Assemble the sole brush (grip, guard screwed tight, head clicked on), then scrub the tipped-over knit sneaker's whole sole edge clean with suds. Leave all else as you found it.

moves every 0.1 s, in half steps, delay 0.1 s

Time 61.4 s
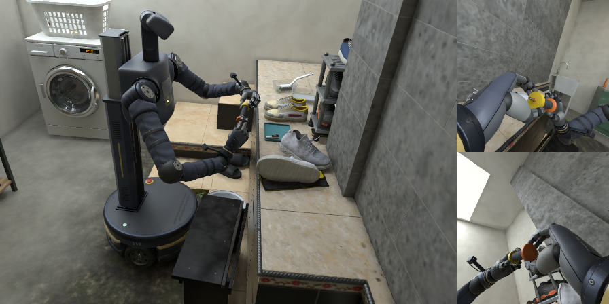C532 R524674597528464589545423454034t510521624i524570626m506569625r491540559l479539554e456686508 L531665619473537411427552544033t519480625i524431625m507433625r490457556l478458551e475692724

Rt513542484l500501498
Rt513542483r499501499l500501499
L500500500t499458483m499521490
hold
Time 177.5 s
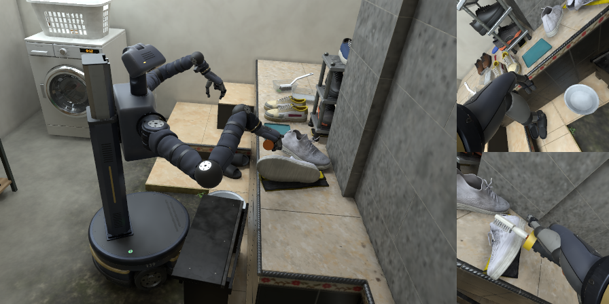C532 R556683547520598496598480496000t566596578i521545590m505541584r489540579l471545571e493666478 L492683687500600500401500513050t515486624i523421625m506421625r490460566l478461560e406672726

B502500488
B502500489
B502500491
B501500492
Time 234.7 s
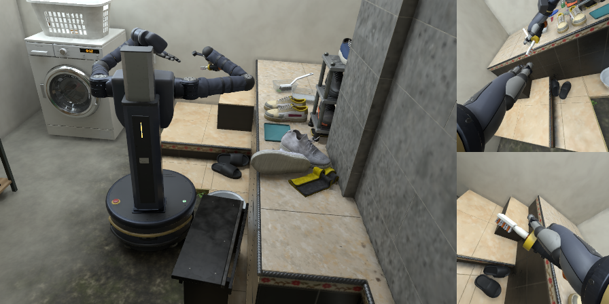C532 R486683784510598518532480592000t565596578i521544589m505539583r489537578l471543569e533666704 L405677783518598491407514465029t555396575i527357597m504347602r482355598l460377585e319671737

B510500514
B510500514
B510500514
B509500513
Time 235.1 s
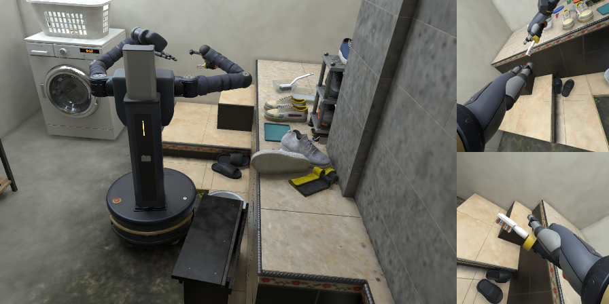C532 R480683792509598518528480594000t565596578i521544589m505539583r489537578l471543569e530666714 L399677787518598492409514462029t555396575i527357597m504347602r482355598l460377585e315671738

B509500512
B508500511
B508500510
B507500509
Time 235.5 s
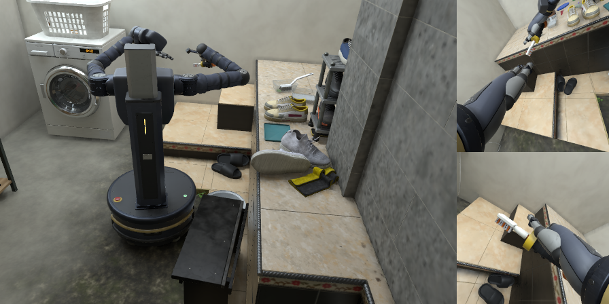C532 R474683799508598519525480595000t565596578i521544589m505539583r489537578l471543569e527666722 L393677791518598493410514458029t555396575i527357597m504347602r482355598l460377585e311671739

B506500508
B505500507
B504500506
B503500504
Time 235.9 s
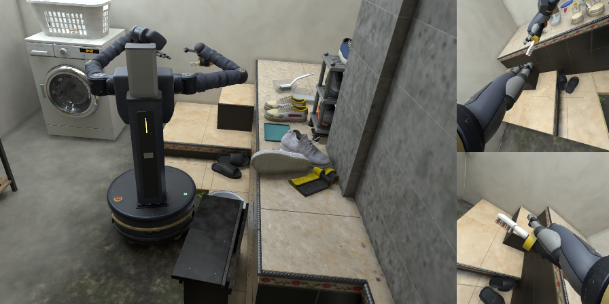C532 R470683803508598519522480595000t565596578i521544589m505539583r489537578l471543569e525666728 L389677794518598493411514456029t555396575i527357597m504347602r482355598l460377585e308671739

B503500503
hold
hold
hold
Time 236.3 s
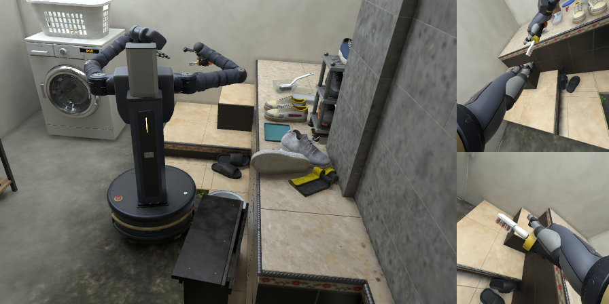C532 R468683805508598519521480596000t565596578i521544589m505539583r489537578l471543569e524666730 L388677795519598493412514455029t555396575i527357597m504347602r482355598l460377585e307671739

hold
hold
R515500494500502497500
R534498485502506493500
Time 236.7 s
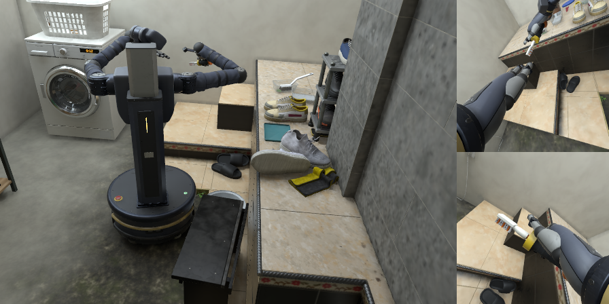C532 R468683805507598519521480596000t565596578i521544589m505539583r489537578l471543569e524666730 L388677795518598493412514455029t555396575i527357597m504347602r482355598l460377585e307671739

R563496474506512488500
R587498466508516484500
R602498460509518481500
R606498459509520481500
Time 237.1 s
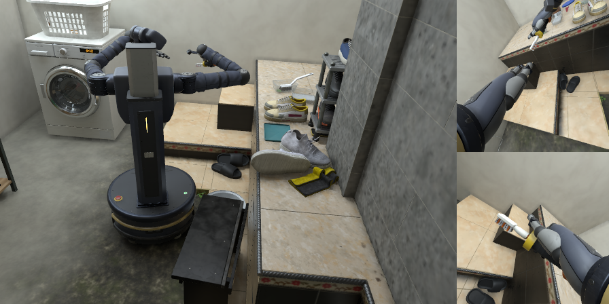C532 R481683800517596522527474593000t565596578i521544589m505539583r489537578l471543569e529665720 L388677795519598493412514455029t555396575i527357597m504347602r482355598l460377585e307671739

R606496459509520481500
R606498459507518480500
R606498459507518480500
R607498460509520481500e507492412
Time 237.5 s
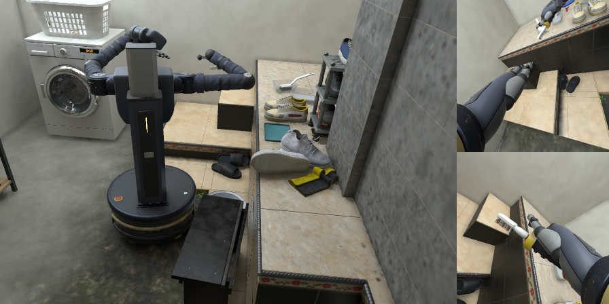C532 R505682792534591524536463586000t565596578i521544589m505539583r489537578l471543569e535664700 L388677795519598493412514455029t555396575i527357597m504347602r482355598l460377585e307671739

R607498460510520480500e501498420
R607498460510520480500e498494420
R607500460509520481500
R610500464507520480500
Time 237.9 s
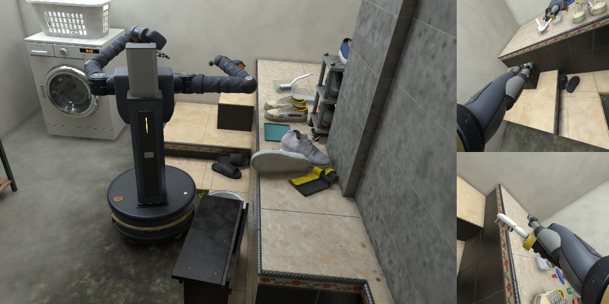C532 R530682783550583525542452577000t565596578i521544589m505539583r489537578l471543569e535662682 L388677795519598493412514455029t555396575i527357597m504347602r482355598l460377585e307671739

R609502466509520478500
R610502471509520481500
R608504475502518486500i500499496m501500496r500500497l500500499
R606504479494516489500m501500497e497500490
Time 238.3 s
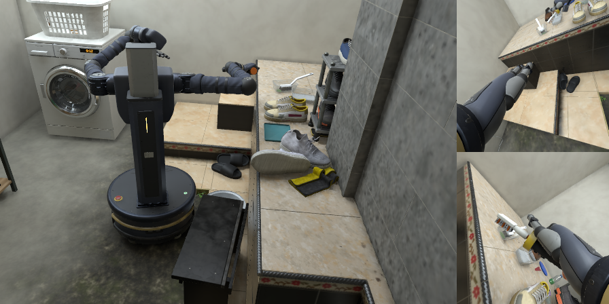C532 R555682776565573521545441567000t565596578i521544589m505539583r489537578l471543569e534660671 L388677794518598493412514455029t555396575i527357597m504347602r482355598l460377585e307671739

R604502483490516493500m500500496
R603504484486516498500
R600506488484516499500i500499495
R603504491484514499500i500498493m500500492r500500493l500499498
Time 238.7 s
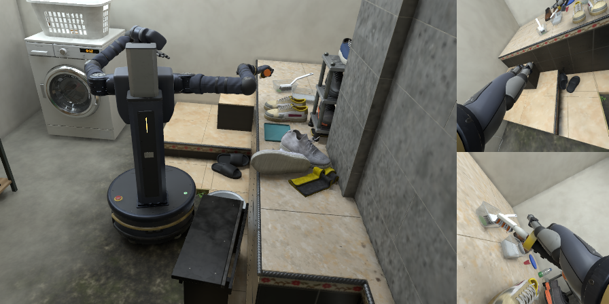C532 R578683771571570507550443566000t565596578i521544589m505539584r489537578l471543569e533659670 L388677794518598493412514455029t555396575i527357597m504347602r482355598l460377585e307671739

R602506494484514499500
R604508496484516499500
R602508497484516499500
R602508500484514499500m500500492
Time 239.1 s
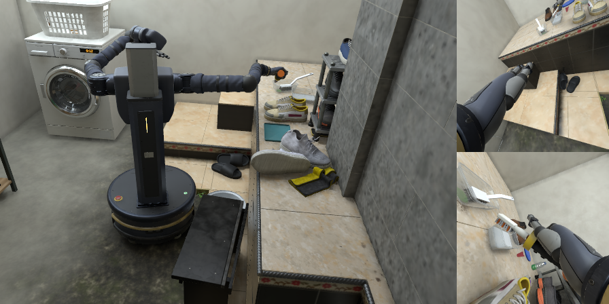C532 R602685769571570490557451566000t565596578i521543588m505539583r489537578l471542569e535658679 L388677794518598494412514455029t555396575i527357597m504347602r482355598l460377585e307671739

R597508500484512499500
R592506499486512498500
R567504500489510498500
R540504500494506499500
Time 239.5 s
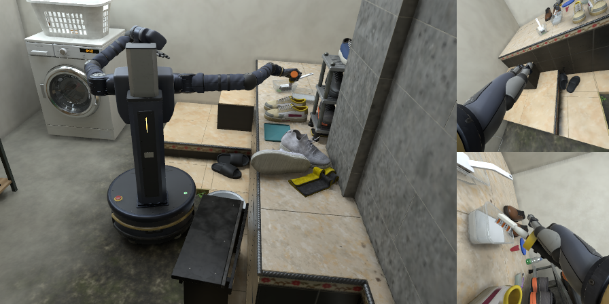C532 R624687768570567474564458565000t565596578i521543588m505538583r489537578l471542569e535661693 L388677794518598494412514455029t555396575i527357597m504347602r482355598l460377585e307671739

R519502499497502500500
hold
R497498502i500499495m500500493r500500495
hold
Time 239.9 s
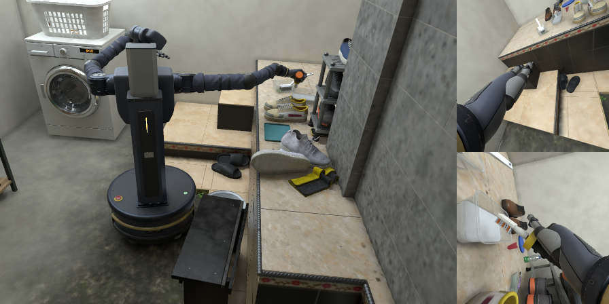C532 R630687767569566470566460564000t565596578i521543588m505538583r489537578l471542569e535663699 L388677794518598494412514455029t555396575i527357597m504347602r482355598l460377585e307671739

hold
hold
hold
hold
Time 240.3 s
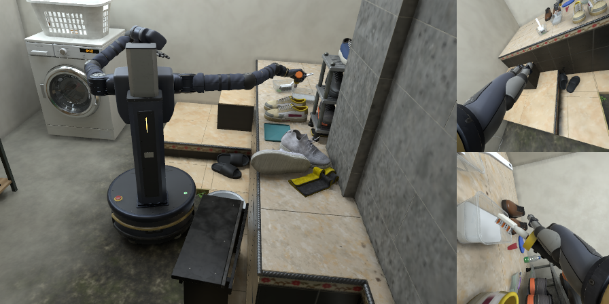C532 R629687767569566470566460564000t565596578i521543589m505538583r489537578l471542569e535663699 L388677794518598493412514455029t555396575i527357597m504347602r482355598l460377585e307671739

hold
hold
R502504503
R507510510
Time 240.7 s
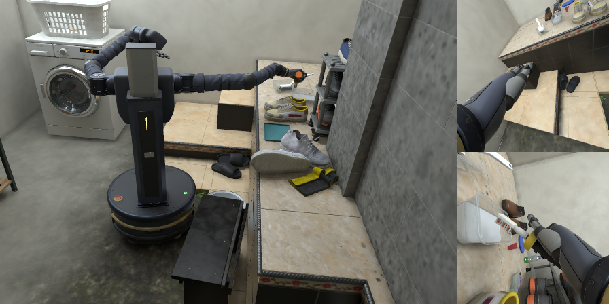C532 R629687767569566470566460564000t565596578i521543589m505538583r489537578l471542569e535663699 L388677794518598493412514455029t555396575i527357597m504347602r482355598l460377585e307671739

R513522520
R517534527502500499500
R517542527
R514542522i500499496m501500497r500501497l500500499
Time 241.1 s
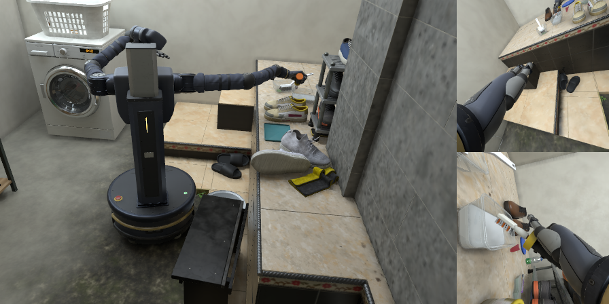C532 R632692771569566470566460564000t565596578i521543589m505538583r489537578l471542569e534665706 L388677794518598494412514455029t555396575i527357597m504347602r482355598l460377585e307671739

R507542517m501500496
R504542512m500500496
R502536506i500499494m500500493r500500494
R501526502
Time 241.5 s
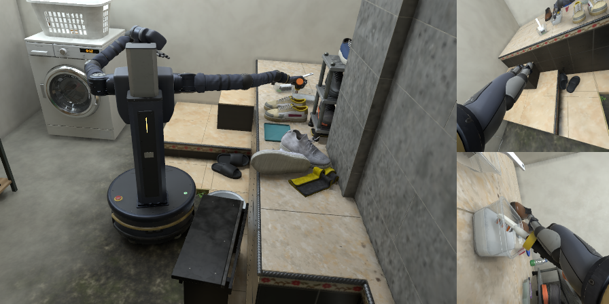C532 R634702775569566471566460564000t565596578i521543589m505539584r489538578l471542569e531669714 L388677794518598494412514455029t555396575i527357597m504347602r482355598l460377585e307671739

R500516500
R500510500
R503504500
R504502499
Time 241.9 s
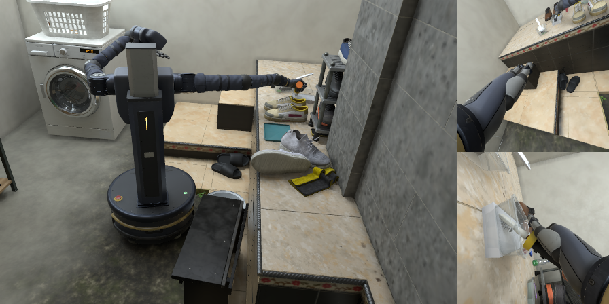C532 R635707776569566471565459564000t565596578i521543589m505539583r489538578l471542569e531671716 L388677794518598493412514455029t555396575i527357597m504347602r482355598l460377585e307671739

R496500501
R488498501
R496498501
R507498500
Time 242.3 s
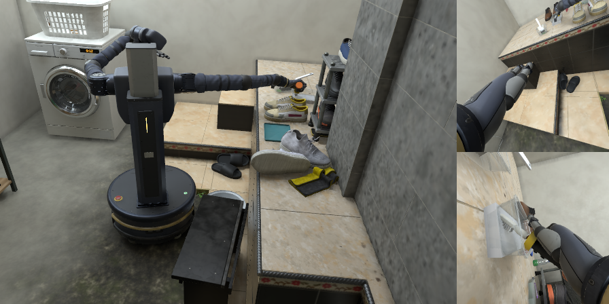C532 R634707776569566471565459564000t565596578i521543589m505539583r489538578l471542569e531671716 L388677795518598493412514455029t555396575i527357597m504347602r482355598l460377585e307671739

R501500502
R493500500
R498496497
R508496497
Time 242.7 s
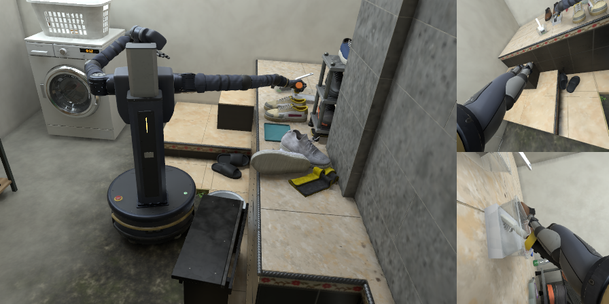C532 R634707776569566471565460564000t565596578i521543589m505539583r489538578l471542569e531671716 L388677795518598493412514455029t555396575i527357597m504347602r482355598l460377585e307671739

R503500500
R490500503
R492498499
R502496499
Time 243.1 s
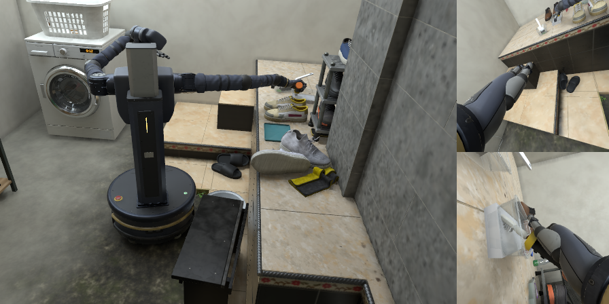C532 R634707776569566471565460564000t565596578i521543589m505539583r489538578l471542569e531671716 L388677795518598493412514455029t555396575i527357597m504347602r482355598l460377585e307671739

R504492499
R502486499
R499472496
R497458492
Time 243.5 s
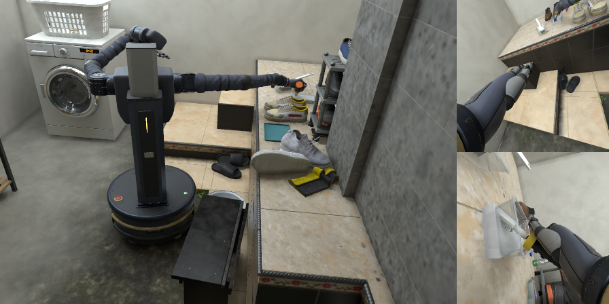C532 R634706776569566471565460564000t565596578i521543589m505539583r489538578l471542569e531671716 L388677795518598493412514455029t555396575i527357597m504347602r482355598l460377585e307671739

R493448488
R489444481
R481444471
R476448468
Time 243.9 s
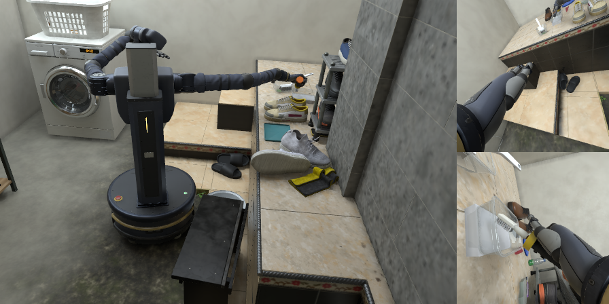C532 R633696773569566471565460564000t565596578i521543589m505539583r489538578l471542569e533667709 L388677795518598493412514455029t555396575i527357597m504347602r482355598l460377585e307671739

R481462474i500499496m500500497r500500497
R487478485m500500496e505496474
R492490496
Ri500498494m500500493r500500494
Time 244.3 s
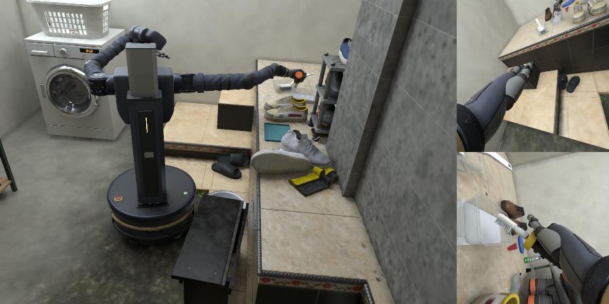C532 R629687768570566471565459564000t565596578i521544589m505539584r489538578l471542569e535663699 L388677794518598493412514455029t555396575i527357597m504347602r482355598l460377585e307671739

hold
R500498497
hold
hold
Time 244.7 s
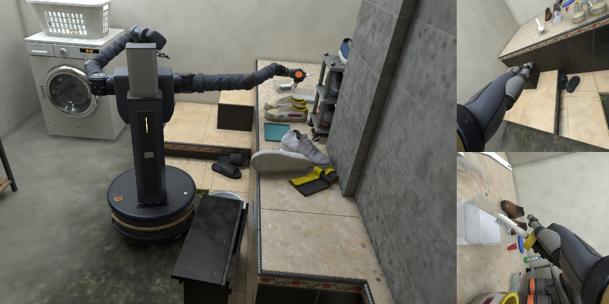C532 R629687768569566471565460564000t565596578i521543589m505539583r489537578l471542569e535663699 L388677795518598493412514455029t555396575i527357597m504347602r482355598l460377585e307671739

hold
hold
R498500501
hold
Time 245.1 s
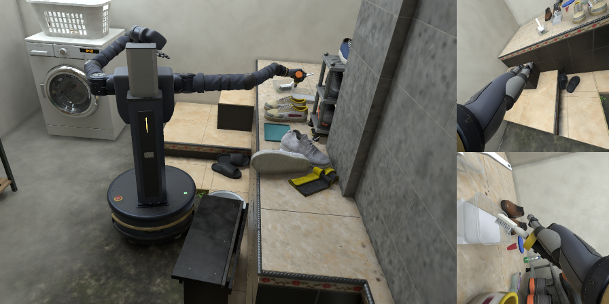C532 R629687768569566471565460564000t565596578i521543589m505539583r489537578l471542569e535663699 L388677794518598493412514455029t555396575i527357597m504347602r482355598l460377585e307671739

hold
hold
R483496500503498500500
R460494503506494501500
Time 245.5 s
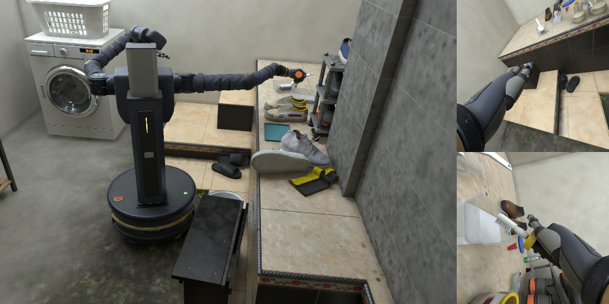C532 R629687768569566471565460564000t565596578i521543589m505539583r489537578l471542569e535663699 L388677794518598493412514455029t555396575i527357597m504347602r482355598l460377585e307671739

R428490503511490502500
R401490504516486501500i500499496m500500497r500500497
R384488504517484503500m500500496e497486425
R379488505517484503500i500499495e494496432
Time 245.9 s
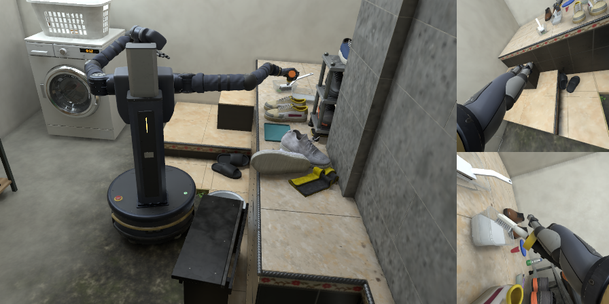C532 R614686769571568481561454565000t565596578i521543589m505539583r489537578l471542569e535659687 L388677795518598493412514455029t555396575i527357597m504347602r482355598l460377585e307671739

R378490506518482504500
R379490508520482503500i501498493m500500491r500500493l500500498
R377490509520484503500
R378490513518484504500
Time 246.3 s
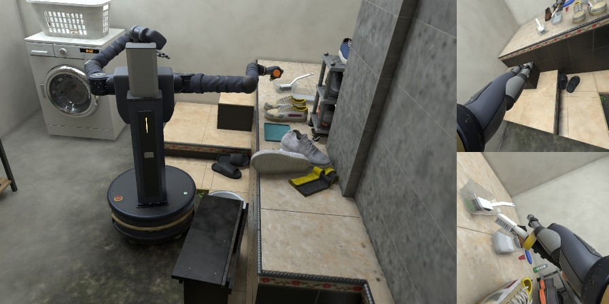C532 R588684771572570500552446566000t565596578i521543589m505538583r489537578l471542569e534658673 L388677794518598493412514455029t555396575i527357597m504347602r482355598l460377585e307671739

R379492518515482504500i500498493
R381494521514482505500e500510497
R382494525505482514500e505516514
R383494530494480519500
